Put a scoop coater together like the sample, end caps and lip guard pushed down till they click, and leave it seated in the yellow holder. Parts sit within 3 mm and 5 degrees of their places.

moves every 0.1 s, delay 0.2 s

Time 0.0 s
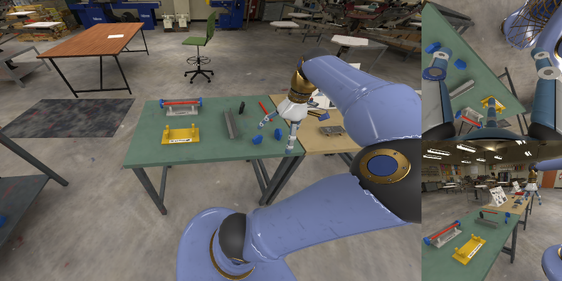C546 R563598355501600500412501452142t500418647i571541647m429541647e555538273

hold
B502499498
B508497491
B517495483
B525492474
B532489467
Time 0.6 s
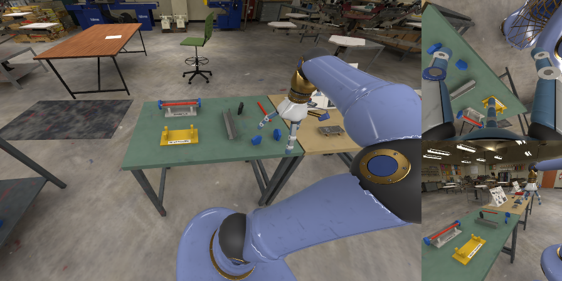C546 R563598355501600501412501452142t500418647i571541647m429541647e555538274

B538487461
B543485456
B546483452
B547483450
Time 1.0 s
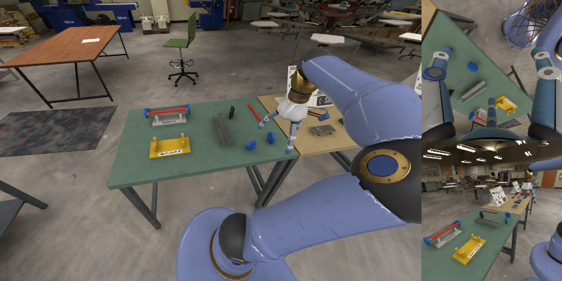C546 R563598355501600501412501452142t500418647i571541647m429541647e556538271

B547483451
B545484453
B542485456
B538487461
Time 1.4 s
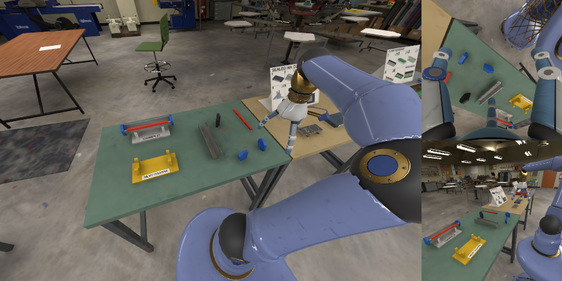C546 R563598355501600500412501452142t500418647i571541647m429541647e556538273

B532489467
B524492475
B516494483
B508497492
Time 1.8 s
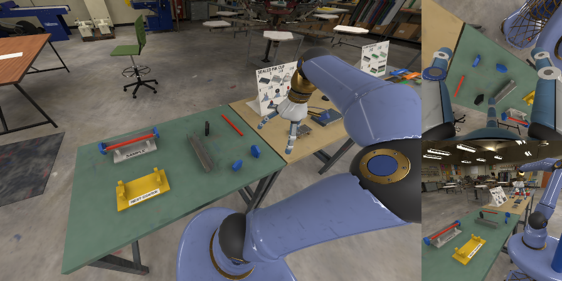C546 R563598355501600500412501452142t500418647i571541647m429541647e556538273

hold
hold
hold
hold
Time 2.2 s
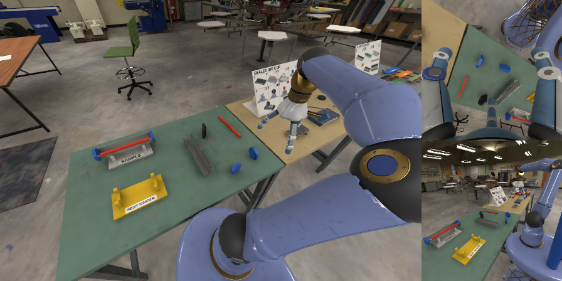C546 R563598355501600500412501452142t500418647i571541647m429541647e556538273

R499504502500509500500t500504500i496498500m504498500
R498508505500519500500t500510500i492495500m508495500
R496512509500529500500t500512500i490494500m510494500
R496514511500536500500t500510500i491495500m509495500
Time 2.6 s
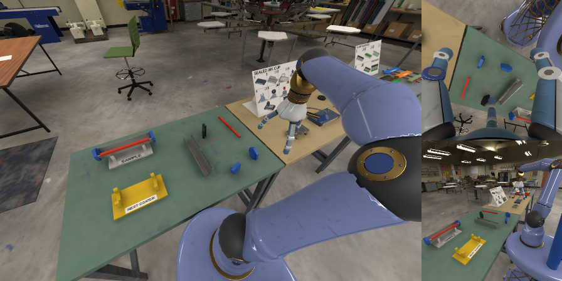C546 R563599356501600500407501464138t500423647i566538647m434538647e553537275

R496515511500539500500t500507500i491495500m509495500
R496516511500539500500t500505500i491495500m509495500
R496516511500539500500t500505500i491495500m509495500
R496516511500539500500t500506500i491495500m509495500
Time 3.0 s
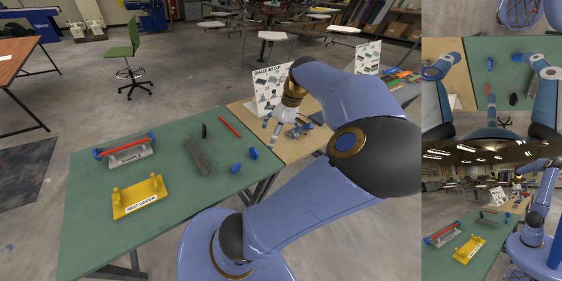C546 R561606360500600500402500519113t500434647i555532647m445532647e548535281

R495516511501539499500t500507500i491495500m509495500
R496516511501539499500t500508500i491494500m509494500
R496515511500539500500t500508500i490494500m510494500
R496516511500539500500t500508500i490494500m510494500e498502514
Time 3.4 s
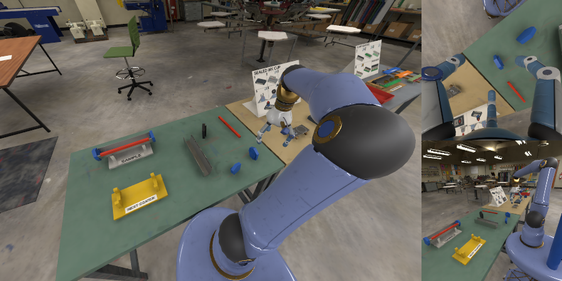C546 R560613365501600500429500570091t500442647i544526647m456526647e546535286

R496516511500539500500t500508500i490495500m510495500e497502513
R495516511500539500500t500508500i495497500m505497500e499502513
R496516511500539499500t500511500i496498500m504498500e501503513
R496516511500539499500t500504499i494497498m506496498e507505511
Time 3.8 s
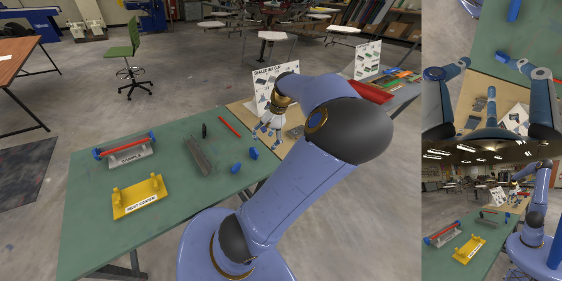C546 R558620370500600500479500598068t500452647i534520647m466520647e546536292

R495516511501540500500t500516496i478487492m522487492e508506511
R496516510501540500500t500504500i501500500m499500500e510508511
R496516510500539499500t500509499i494497499m506497499e510508511
R496515511500539500500t500497501i511507503m489507503e509509512
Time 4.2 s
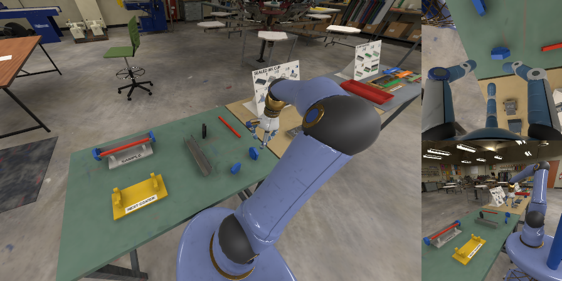C546 R556627374500600500537500593039t500466645i521512643m479512643e549539298

R496516511500539500500t500498501e510509512
R496516510500536499500e508509511
R497517507500525499500e509508509
R499517503501514500500e510508506
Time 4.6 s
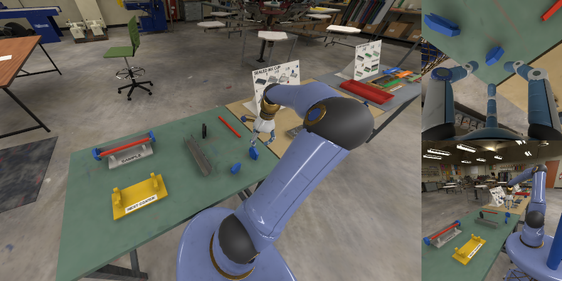C546 R554634379500600499581500559056t500463647i531518646m469518646e553543303

R500511501501506500500e507505502
R500504500
hold
hold
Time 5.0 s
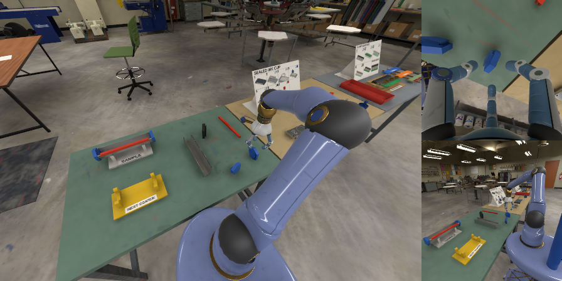C546 R554639380500600500588500548058t500463647i532519646m468519646e556545305

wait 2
R501510501t500504500i497498500m503498500
R502521502t500510497i489493497m511493497
R502528502t500502500i499499501m501499501
R501529501t500503501i497498501m503498501e516514509
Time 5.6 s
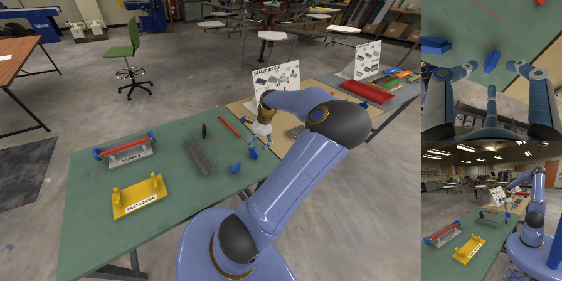C546 R554642380500600500588500548054t500465647i530518646m470518646e558547306

R500524500t500502501i498499501m502499501e515513507
R500517500t500504500m504498500
R499509500t500506500i496497500m504498500
Ri496498500m504498500
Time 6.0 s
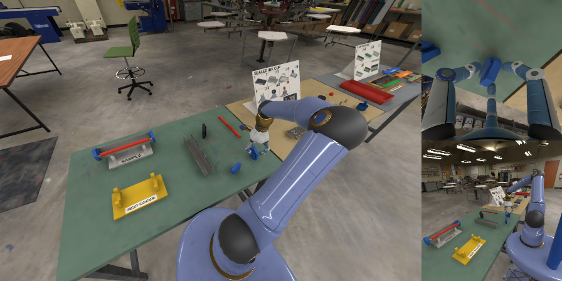C546 R554653380500600500588500548043t500470647i525515647m475515647e563552310

Rt500506498i492496497m508495497
Rt500515493i480489490m520488490
Rt500527486i468481479m532481479
Rt500537475i462476465m538477465
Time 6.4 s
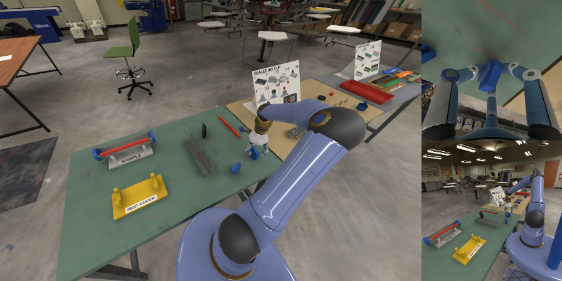C546 R554655381500600500588500548030t500476646i519512645m481511645e563552310

Rt500538475i473477474m528477472
Ri473478472m528478471
Rt500537476
hold
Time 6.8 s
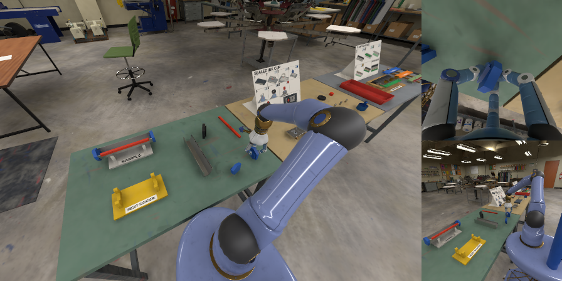C546 R554655380500600500588500548014t500478645i505510640m494510640e563552310

Rm528477470
Ri474477471
R500498500
R500487500
R500473500
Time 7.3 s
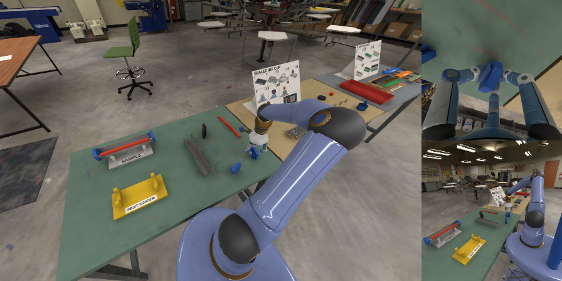C546 R554655380500600500588500548014t500479645i504511640m494510641e563552310

R498459498500501500500
R493451496500505500500
R479460487500516501500
R465474477499527502500
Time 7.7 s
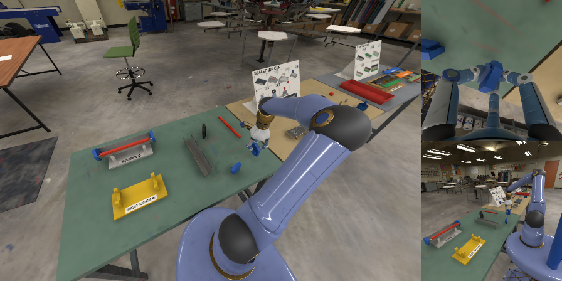C546 R554641380500600500588499547014t500479645i504511640m494510641e558546304

R456488472499534502500
R454496470499537502500e454477479
R453499469499538502500
R452499469499538502500
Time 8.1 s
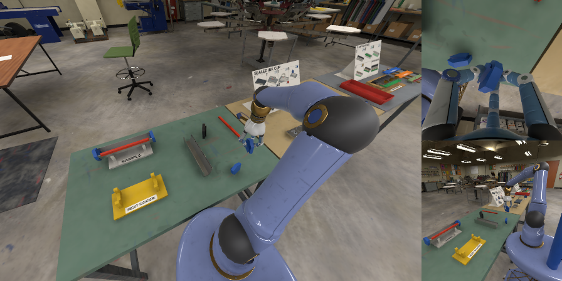C546 R539632370499600501600501508014t500479645i504511640m494510641e542535294

R452500469498537502500
R452500469498537503500
R452499469498538503500
R454500469498537503500e440502470
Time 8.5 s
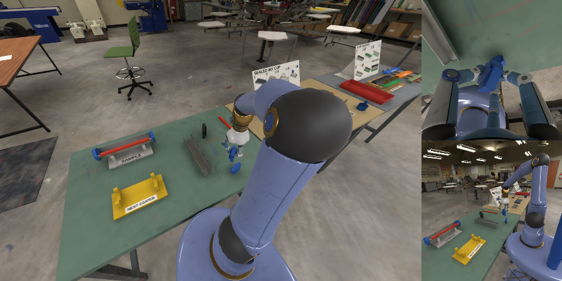C546 R516632355496600501586504449014t500479645i504511640m494510641e519529284

R459506473498532503500
R467512478498526502500
R480517487498516502500
R491517495499507502500
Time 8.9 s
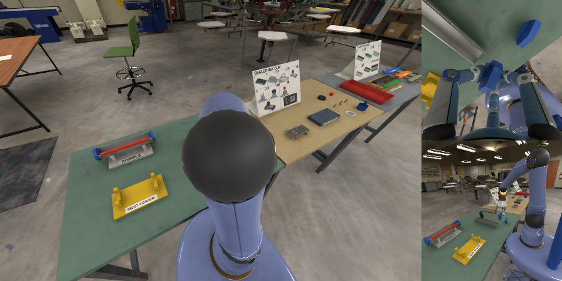C546 R499634344495600502553505416014t500479645i504511640m494510641e498531273

R499510499500502501500
hold
hold
R500500501
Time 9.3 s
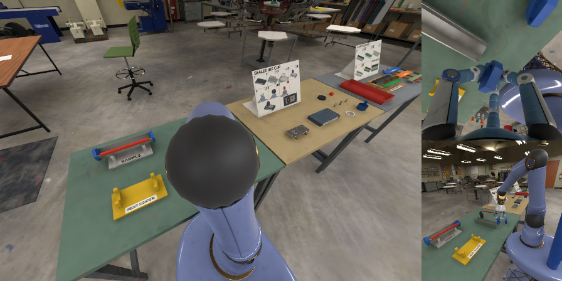C546 R497639342494600502548504412014t500479645i504511640m494510641e498531274

hold
hold
R499503507
R499507514500500499500e520497522
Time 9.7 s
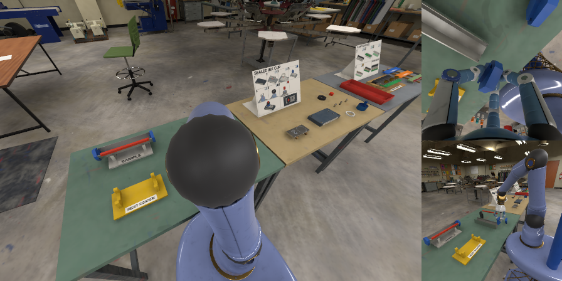C546 R497639343494600502548505412014t500479645i504511640m494510641e499531275

R499509515e511499521
R498510511e497502516
R498511505e490503511
R500512502e489503508
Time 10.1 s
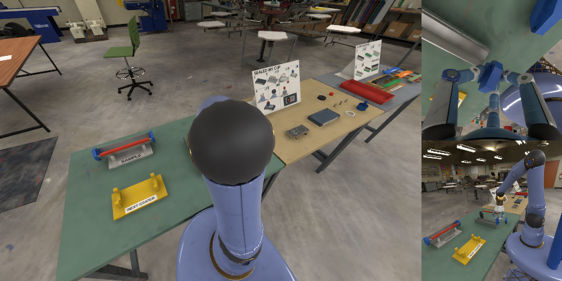C546 R496642347494600501548504412014t500479645i504511640m494510641e502531283

R501514500e487504508
R500516500e486505510
R500518500
R500518500
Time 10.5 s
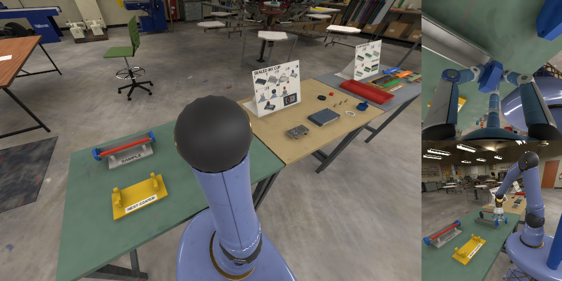C546 R496649348495600501548504412014t500479645i504511640m494511641e496532287

R500515500
R500512500
R500510500
R500510500
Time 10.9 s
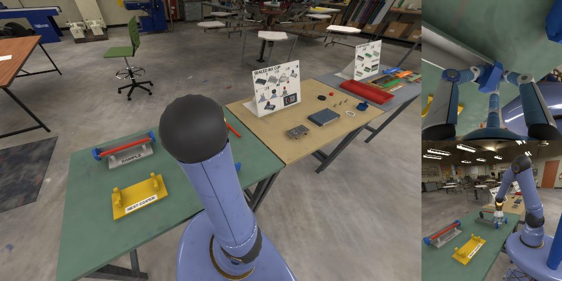C546 R497656348495600501548503412014t500479645i504511640m494511641e491535291

Ri474477472
hold
R500504500
R500499500
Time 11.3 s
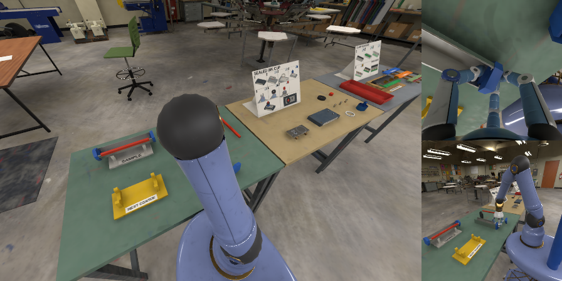C546 R496656349494600502548504413014t500479644i504511639m495511640e491535293

R500496499
R500494499
hold
hold
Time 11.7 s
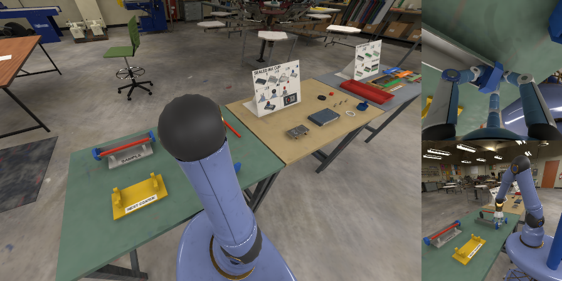C546 R496655348495600501548504412014t500479645i504511640m495511641e492534290

hold
R500501501
R500503501t500528484i479481480m523482479
R500502500t500510496i492493495m509493495
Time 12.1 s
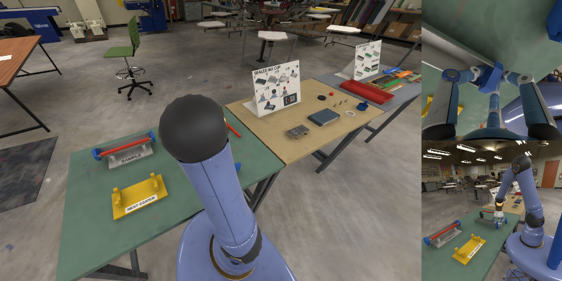C546 R496655348495600501548503412014t500479645i504511640m495511641e492534291

Rt500499500i500500501m500500501
Rt500499500i501501500m499501500
Rt500499499i501501499m499501499
Rt500499499i501501499m499501499
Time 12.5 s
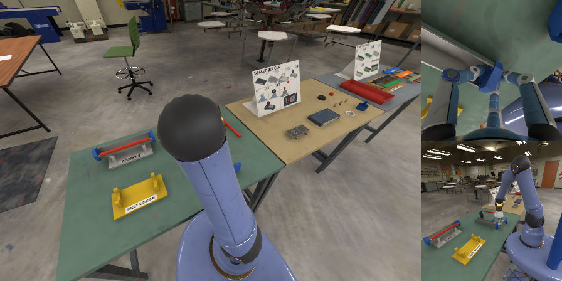C546 R496656348495600501548504412017t500477645i505512641m493512642e492534291

Rt500495500i507503501m493503501
Rt500489501i514505504m486505503
Rt500491502i517503505m484503504
Rt500496501i514501504m487501503
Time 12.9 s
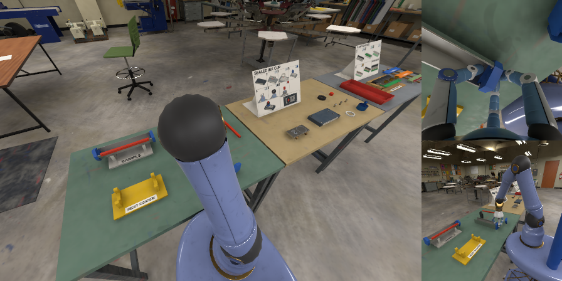C546 R496656348495600501548504412029t500471645i512515642m487515643e492534291

Ri509500502m492500502
Ri505500501
Rm497500501
Ri502500500
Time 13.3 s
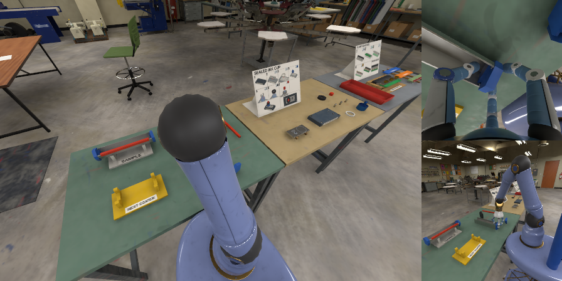C546 R496656348495600501548504412047t500467646i526516646m474516646e492534291

hold
R500498500i501500500
R501488500
R505478501500499500500t500497501i503502501m497502500
R519471503500496499500t500496501i504502501m496503500
R532470506500493498500t500496500i504502500
